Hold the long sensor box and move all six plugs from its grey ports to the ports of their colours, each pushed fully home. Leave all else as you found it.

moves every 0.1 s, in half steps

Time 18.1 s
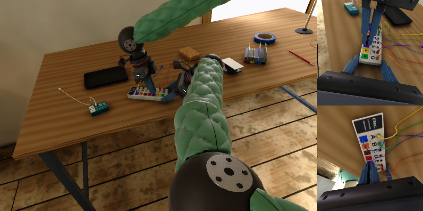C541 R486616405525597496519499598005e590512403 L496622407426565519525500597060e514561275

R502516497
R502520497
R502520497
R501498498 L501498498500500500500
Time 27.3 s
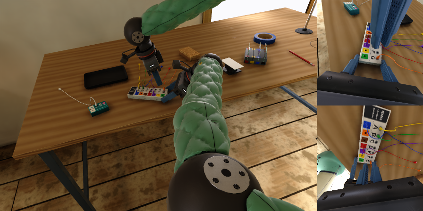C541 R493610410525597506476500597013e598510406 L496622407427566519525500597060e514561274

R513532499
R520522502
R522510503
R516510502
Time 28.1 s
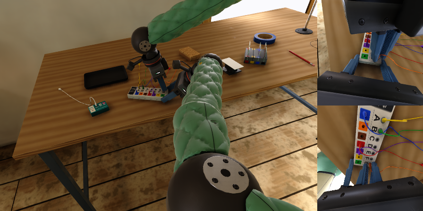C541 R497617411525597506476500597013e600513408 L496622407427566519525500597060e514561274

hold
hold
R500496497500500500487
hold
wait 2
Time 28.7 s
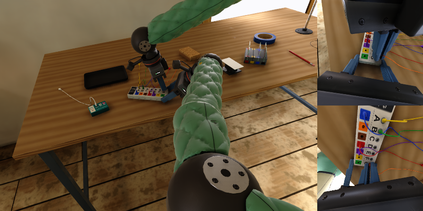C541 R497617411525597506476500597005e600513408 L496622407427566519525500597060e514561274

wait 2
R502490497
R502478497
R498462496500502500500
R489450495500506500500
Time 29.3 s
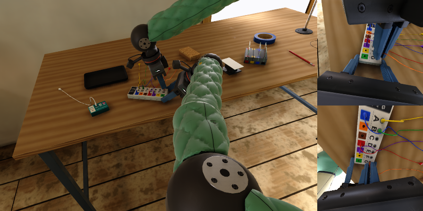C541 R496614411525597506477500597005e601512408 L496622407427566519525500597060e514561274

R475456494501510498500
R459466493501512498500
R444478489500516500500
R436490486500520500500
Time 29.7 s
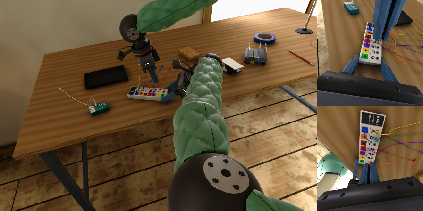C541 R488607410526597504486500599005e594510404 L496622407427566519525500597060e514561274

R438498487502520501500
R442506488502520501500
R453514491500516500500
R469522492500510500500 L501504498
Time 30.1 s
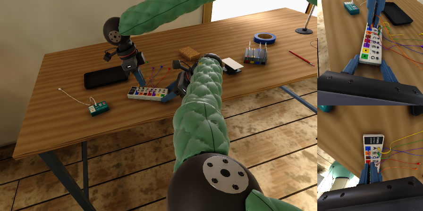C541 R475609408527596500500500600005e582513398 L496622407427566519525500597060e514561274

R482520494500506503500
R494512498
hold
R502498497500500500500
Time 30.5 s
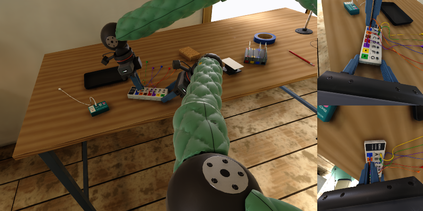C541 R473612408526597500503500600005e579515398 L496622407427566519525500597060e514561274

hold
hold
L500504497
R501498498
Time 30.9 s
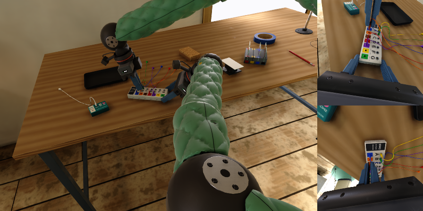C541 R473612407526597499503500600005e579515398 L496622407427566519525500597060e514561274

R501502498
R501506498
R501508498
R501508498
